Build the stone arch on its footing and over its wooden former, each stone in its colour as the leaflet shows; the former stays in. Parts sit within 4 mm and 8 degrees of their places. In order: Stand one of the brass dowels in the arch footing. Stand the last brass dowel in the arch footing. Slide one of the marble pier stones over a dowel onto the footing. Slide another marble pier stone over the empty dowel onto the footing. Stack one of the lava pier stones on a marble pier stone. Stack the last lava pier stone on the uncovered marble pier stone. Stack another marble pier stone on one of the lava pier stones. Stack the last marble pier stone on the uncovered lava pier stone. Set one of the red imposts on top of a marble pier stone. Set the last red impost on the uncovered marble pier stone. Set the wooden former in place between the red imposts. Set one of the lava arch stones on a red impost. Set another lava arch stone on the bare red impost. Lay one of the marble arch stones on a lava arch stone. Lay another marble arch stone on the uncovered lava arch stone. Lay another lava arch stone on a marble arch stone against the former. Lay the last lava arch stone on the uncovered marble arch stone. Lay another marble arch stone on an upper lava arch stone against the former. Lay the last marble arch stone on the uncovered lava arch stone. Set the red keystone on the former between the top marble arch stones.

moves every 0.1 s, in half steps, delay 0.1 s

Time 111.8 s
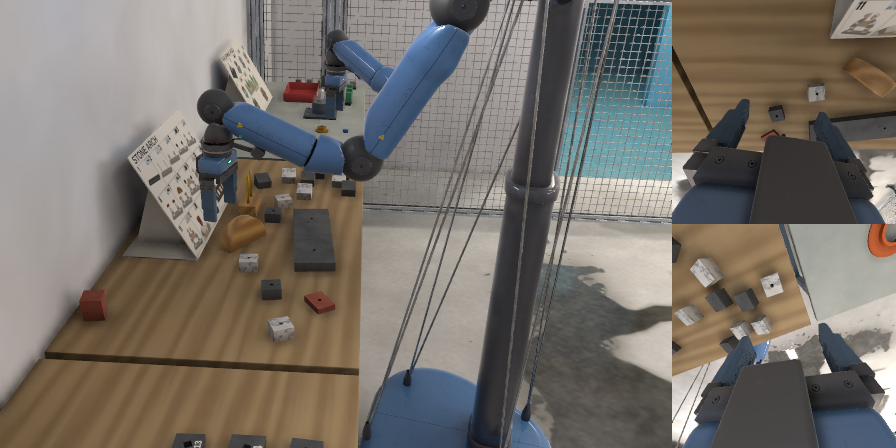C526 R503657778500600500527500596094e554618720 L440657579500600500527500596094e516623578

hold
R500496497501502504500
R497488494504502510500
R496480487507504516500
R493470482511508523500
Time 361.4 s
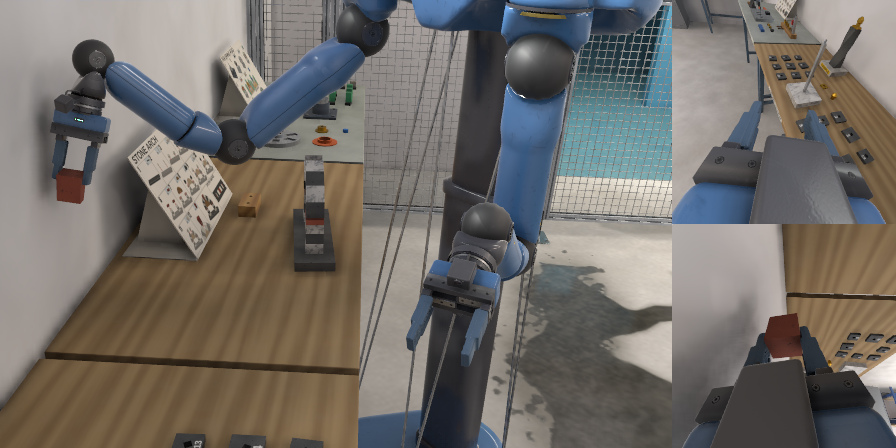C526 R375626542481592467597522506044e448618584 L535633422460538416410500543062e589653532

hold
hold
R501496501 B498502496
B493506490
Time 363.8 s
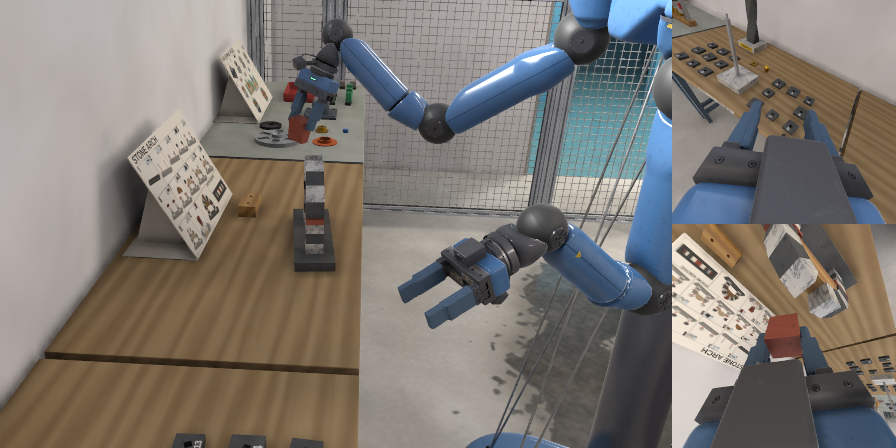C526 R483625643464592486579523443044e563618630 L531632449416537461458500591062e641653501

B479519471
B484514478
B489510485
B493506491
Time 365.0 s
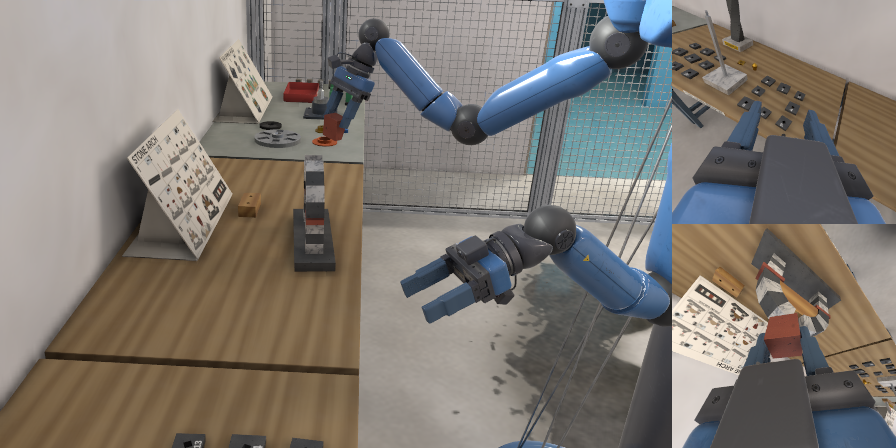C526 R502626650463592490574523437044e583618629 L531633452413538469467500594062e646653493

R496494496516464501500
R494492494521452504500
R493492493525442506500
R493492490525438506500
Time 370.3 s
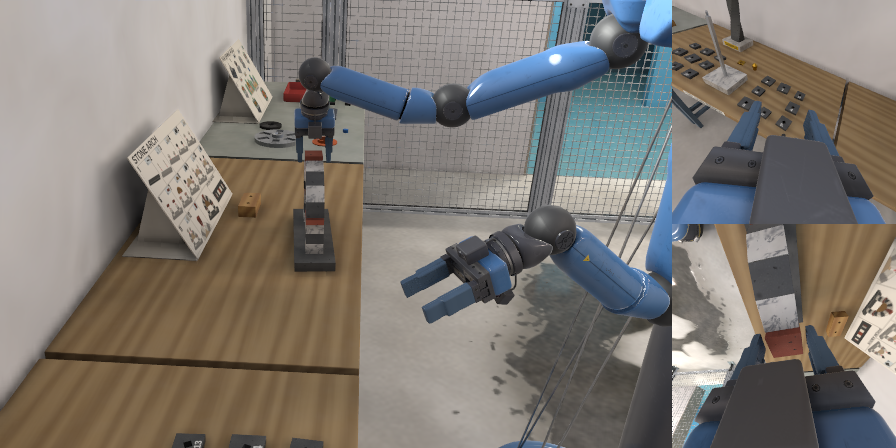C526 R489646638500597526400502494062e568602611 L531633452413538469467500594062e646653493

hold
hold
R501500499
hold
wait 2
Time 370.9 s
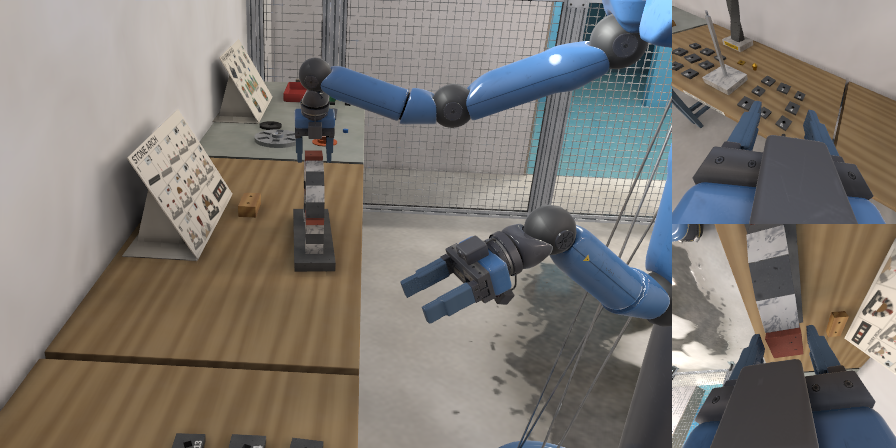C526 R489646638500597526400502494062e568602611 L531633453413538469467500594062e647653493

R501486501
R504468501
R514450503503498506500
R528442503506496511500
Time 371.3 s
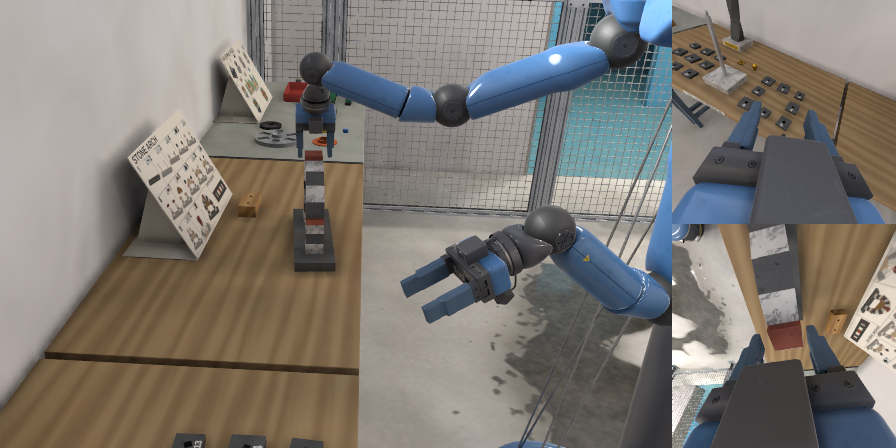C526 R490641638499597526400501494062e567602611 L531633453413538469467500594062e646653493

R541454504509494517500
R550468507510494524500
R562480508513494527500
R574488508514494525500
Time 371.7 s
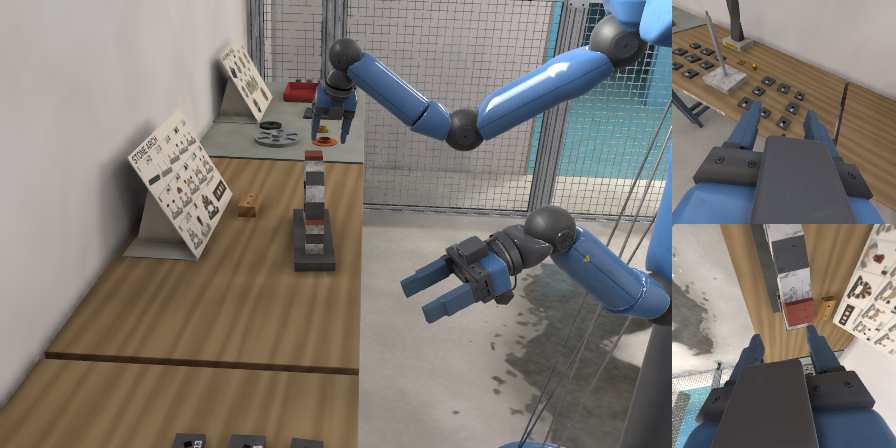C526 R499632639483593532402486489062e576615610 L531633452413538469467500594062e646653493

R578492510513494521500
R574494508510496518500
R558496507507498513500
R541498504504498507500
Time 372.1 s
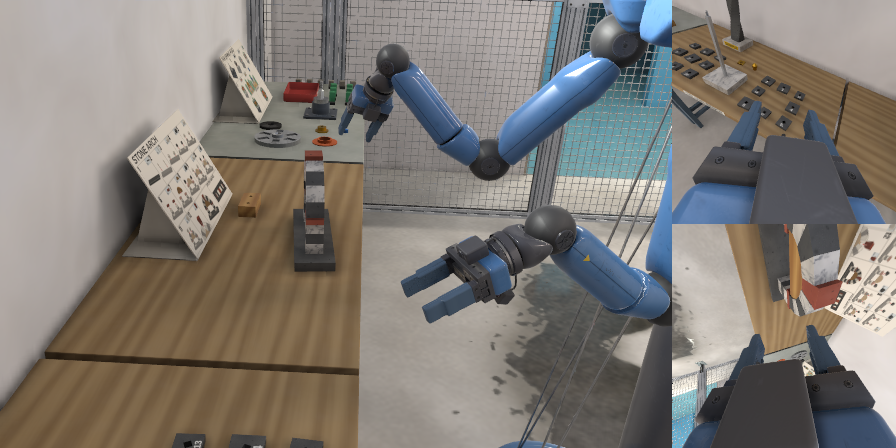C526 R515630641467586539406471483062e592632609 L531633453413538469467500594062e646653493

R520500503
hold
R500500500
hold
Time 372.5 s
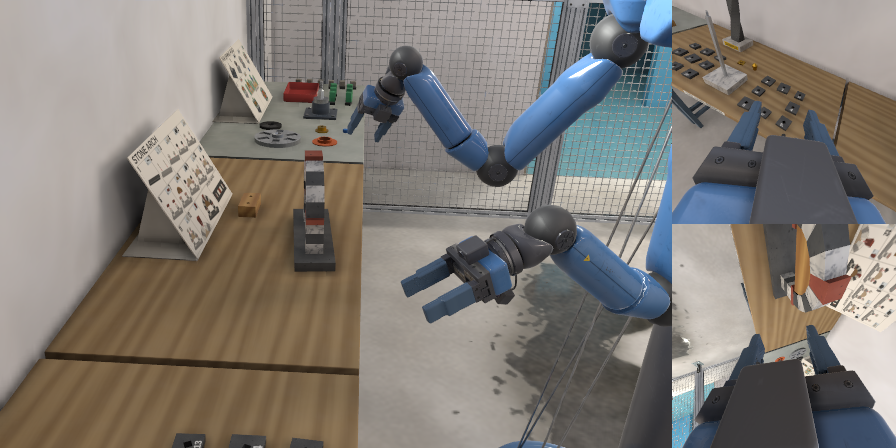C526 R519630641465585540407469482062e597636608 L531633453413538469467500594062e647653493

hold
hold
hold
hold
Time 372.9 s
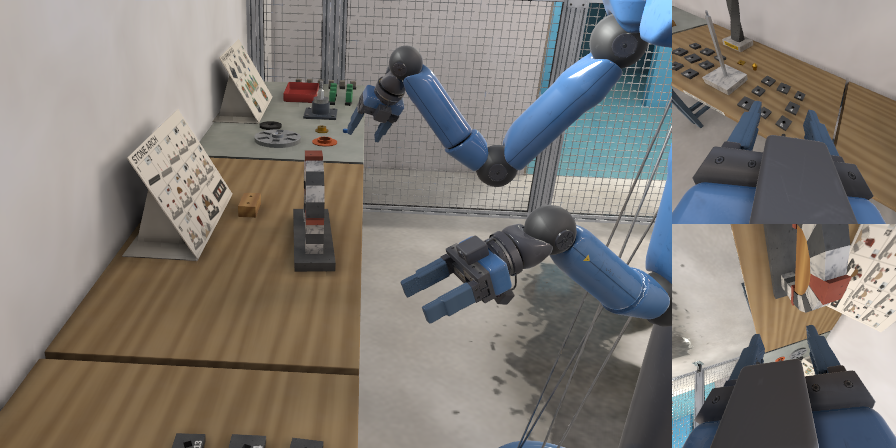C526 R519630641465585540406470482062e596636608 L531633452413538469467500594062e646653493

hold
hold
hold
hold
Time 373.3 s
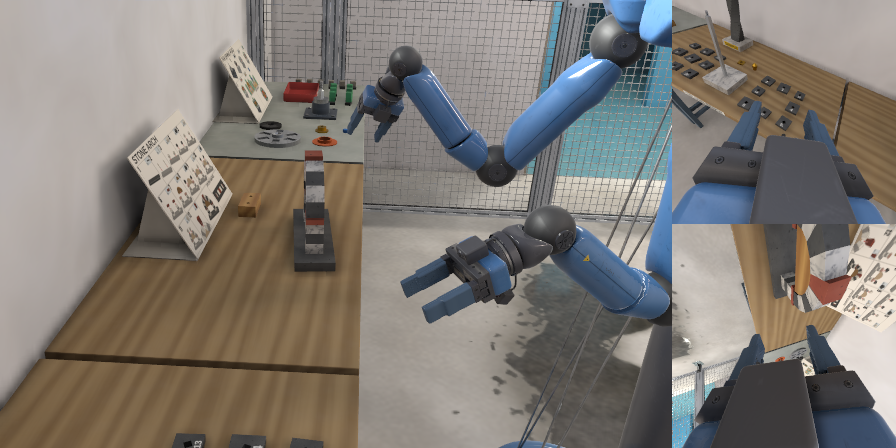C526 R519630641465585540406470482062e596636608 L531633453413538469467500594062e647653493

hold
hold
hold
hold
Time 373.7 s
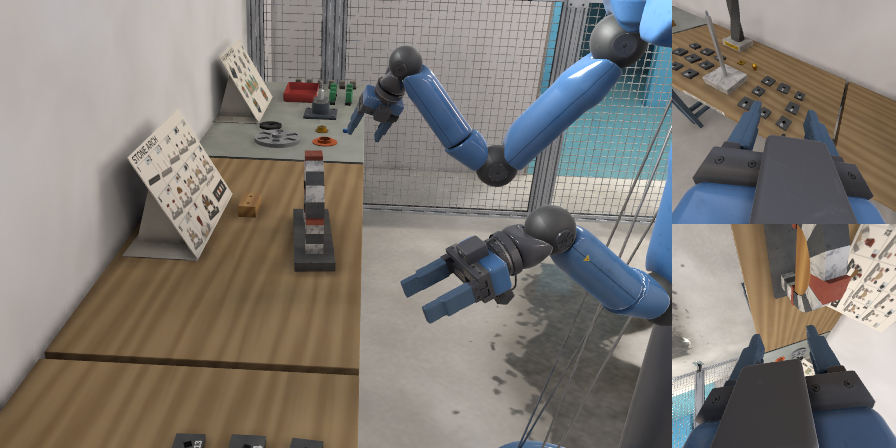C526 R519630641465585540406470482062e596636608 L531633453413538469467500594062e646653493

done
